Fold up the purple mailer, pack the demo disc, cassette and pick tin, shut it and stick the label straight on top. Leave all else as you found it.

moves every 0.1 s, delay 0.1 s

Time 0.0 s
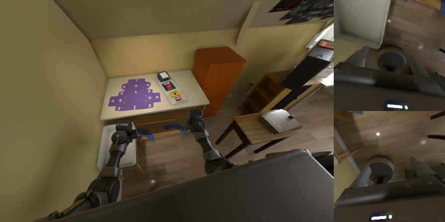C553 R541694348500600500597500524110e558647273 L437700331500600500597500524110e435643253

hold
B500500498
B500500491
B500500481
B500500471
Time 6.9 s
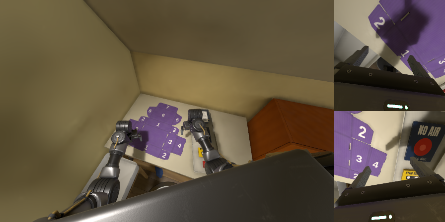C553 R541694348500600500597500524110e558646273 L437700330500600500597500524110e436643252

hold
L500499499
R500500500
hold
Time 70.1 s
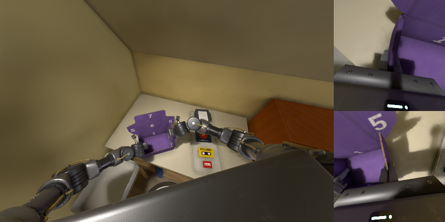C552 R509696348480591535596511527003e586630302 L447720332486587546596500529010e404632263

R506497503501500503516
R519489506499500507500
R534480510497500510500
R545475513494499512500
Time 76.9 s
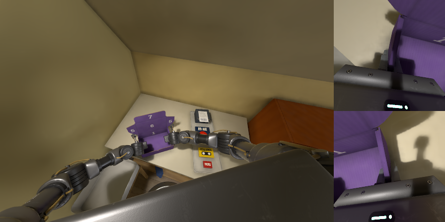C553 R504719351487588546596499528009e574633302 L447719332486588545596501529009e404632263

R501505500 L504503498504500500500
L505503498504500500500
hold
hold
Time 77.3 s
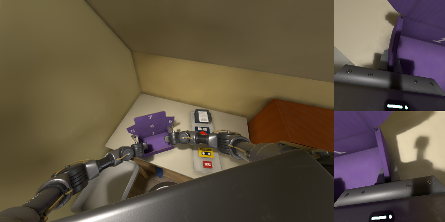C553 R504720351487588545596499529009e574633302 L447720332486587547596500530010e404632263

hold
R501504501501501500521
L504503499
R501504501
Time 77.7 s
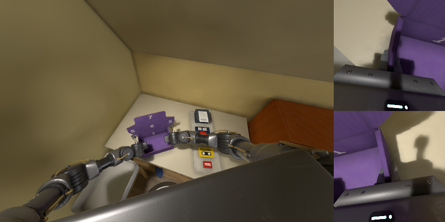C553 R504720351488588545596499529023e574633302 L447720332486587546595500530009e404633263

R500504501502501501500
hold
hold
R501498496501500501500 L504504499
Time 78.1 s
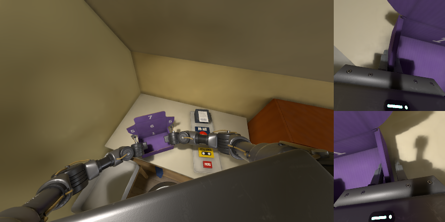C553 R504720351488588546596499528030e574633302 L447720332486588546595500530009e404633263

R503483489502500501500
R504466483503498502500e529493500
R506450480503497503500e536489501
R508443482504491504530e543484503 L502504499503499501500
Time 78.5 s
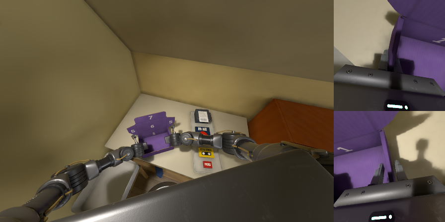C553 R506709345485587548595500530030e583631301 L447720332486587547596500529009e404632263

R510441487504482505500e549477505
R512442495505473507500e554467510
R513445502505467508500e555459512
R512450504506465509500e550456511
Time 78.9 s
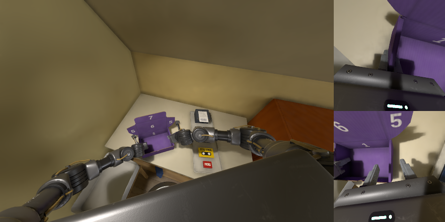C553 R511685342461581544579505562060e602620304 L447720332485587547596500529009e404633263

R510452506507464509500
R507454506508463509500 L502503500
R504459508509463509500
R500463509510464509500
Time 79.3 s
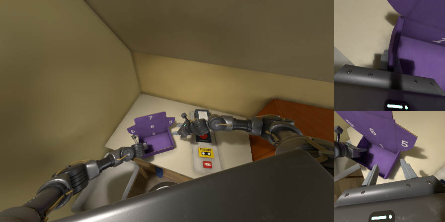C553 R513670344437572529546504589060e616605308 L447720332485587547596500529009e404633263

R498467510511465509500
R497469510512465509500
R497470510512465509500
R494471516511467509500
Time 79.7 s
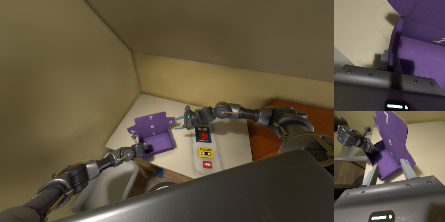C553 R512658347421561506500491600060e618596312 L447720332485587547596500529009e404633263

R488472526509471508500
R481476534507478506500
R476483538 L501505500
R480491529 L501503500
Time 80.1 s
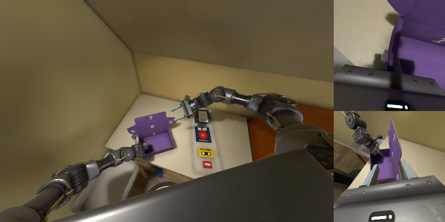C553 R506648359417554487472480594060e606591324 L447720331486587547596500529009e404633262

R490496516 L501503500
hold
R500501500500500500500 L501504500
hold
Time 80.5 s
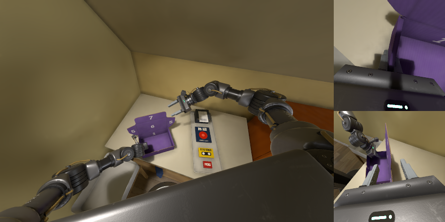C553 R503647363417555487472480594060e602590327 L447720332486587547596500529009e404633263

hold
hold
hold
R501501500
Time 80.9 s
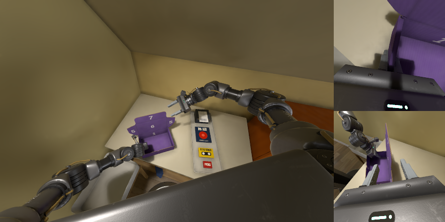C553 R503648363417555487472480594060e602590327 L447720332486587546596500529009e404633263

R502501500
R502500500 L501503500
hold
hold
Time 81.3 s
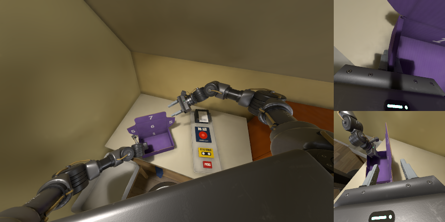C553 R504648362417555487472480594060e602590327 L447720332486587547596500529009e404633262

hold
R491506498
R482513497e488506503
R475519495
R475519495500501500500
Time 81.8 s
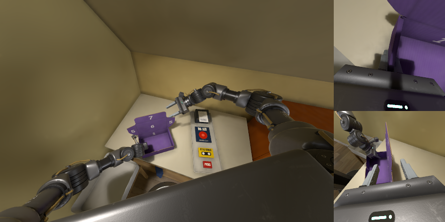C553 R497652361417555487472481594060e598592328 L447720331486587547596500529009e404633262

R475519494
R478517494501501500460
R486511496503501499460
R495506496506502498460
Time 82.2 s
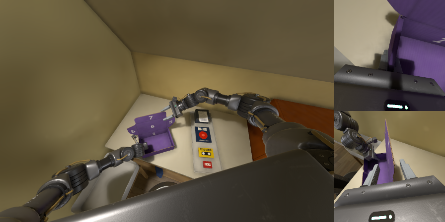C553 R490658359417555488473479594042e592597328 L447720332486587547596500529009e404633263

R500502496508502497460
R502501495509501497472
R501502496508501497500 L501504500
R500501498509501498500
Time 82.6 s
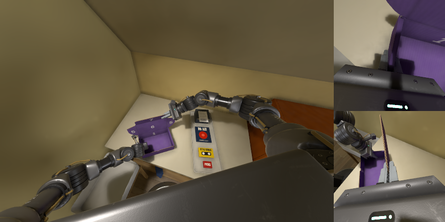C553 R490658357419559495473470592003e595598327 L447720332486587547596500529009e404633263

R501502502515503498500 L501503500
R500503507522504499500 L501503500
R499505510527505500500
R497507512530506501500
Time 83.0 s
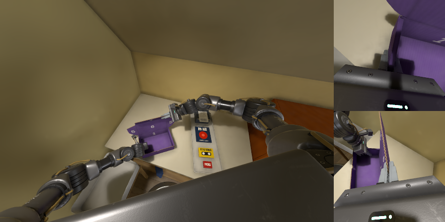C553 R490659358419557511475449583003e599601323 L447720332486587547596500529009e404633262

R497508513532508501500
R496510513532509502500e502527479
R495512513530509502500
R494514513529509503500 L500504499
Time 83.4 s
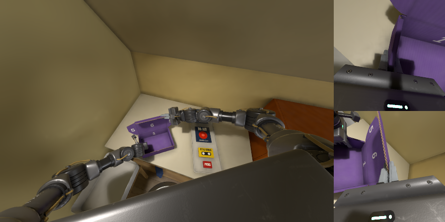C553 R489662363419544539484419557003e601610315 L447720332486587547596500529010e404633263

R493516513529510504500
R493518513529511505500
R492519513528511505500 L500504500
R491520512526510505500
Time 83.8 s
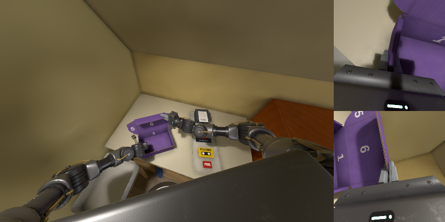C553 R487666369422517560495402521003e592624306 L447720332485587546595500530009e404633263

R491521511524510506500
R492520508519508505500
R494512498503504501500
R497501487485499496500
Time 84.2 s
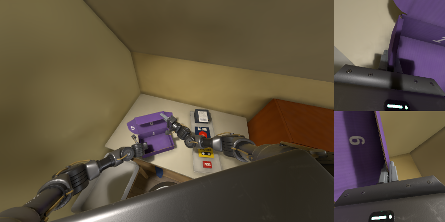C553 R487670373427494568503400494003e578634299 L447720332485587546595500530009e404633263

R501492474473494493500e552472518
R505487464471491493528
R515484456475490495500
R526483454480491496500
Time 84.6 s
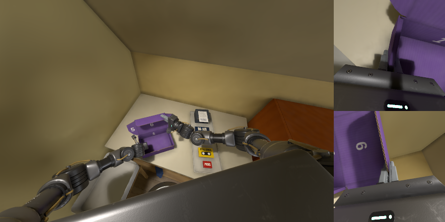C553 R490664362425523562493404526004e598623304 L447720332485587547595500530009e404633263

R535481461487494499500 L501503501
R535481469492496500500
R522489481
R508495492
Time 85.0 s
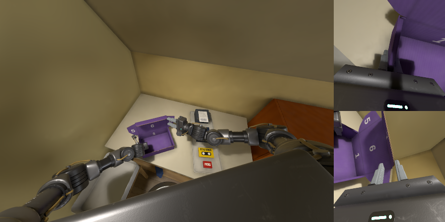C553 R502658349422531555490408538031e614614301 L447720332485587547596500530009e404633263

hold
hold
hold
hold
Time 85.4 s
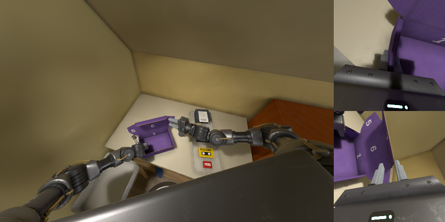C553 R503658349422531554490408538031e615613300 L448720331486587547596500529009e405633262

hold
R499501500
R499502500
R499503500 L499504500
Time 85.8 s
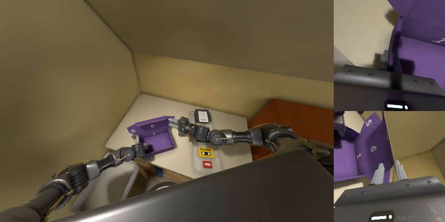C553 R502658349422531554490408538031e615614300 L448720331485587547596500529009e404633262

hold
hold
hold
R504501500492505501500 L500504500503500500521
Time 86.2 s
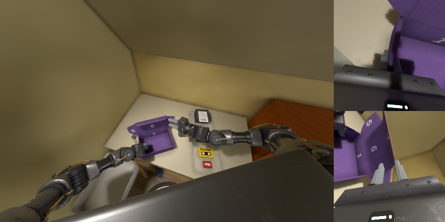C553 R502658349422531554490408538031e615614300 L447720331486587547596500529009e404633262

R510502499483510502500e506493502 L500502500
R515502497474515503500 L499489500
R517502497470518503500 L499474500
R517502496468520503500 L500456500e482493497
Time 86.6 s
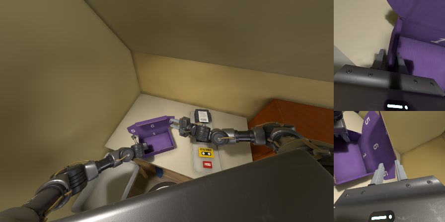C553 R507659347430545556502423564031e617610301 L447715331486587548596499529030e401632261

R518503495467520503500 L500448497e482495493
R517502494467520503500 L500451484500500500500e482500483
R518503494467520503500 L497461471499500498500e482506471
R517502493467520503500 L481473472498500494500
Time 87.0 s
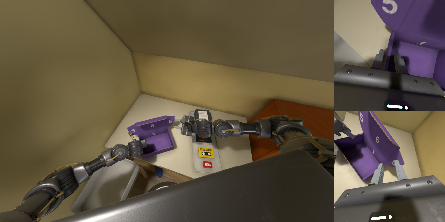C553 R515660345443567547528462588031e619602306 L447696324488587548596498529030e394632255

R518501493467520503500 L463480482497500490500
R519501493467520503500 L454487491496501489500e487508456
R522503494468521502469 L458491494496501491500
R532511496472523501500 L475495497498500495500
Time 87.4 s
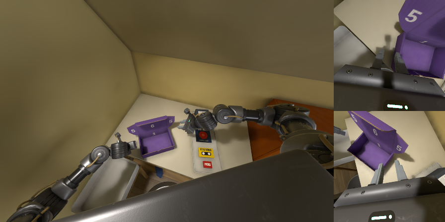C553 R522660343450580532550496586029e620593313 L433691321499590545595487529030e389635239

R545519500477526499500
R555526504485526497500 L500501500
R559528507491525496500e520493483
R560529507494524494500e519494483
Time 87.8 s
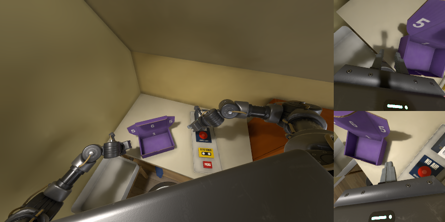C553 R541669344462588528576513563000e625590309 L430691320500590544595486529030e387635237

R559528508495524494500e516495484
R560529508495524493500e514497485 L499500500
R560528508495524494500e511498487
R561529506494524494500e508499490
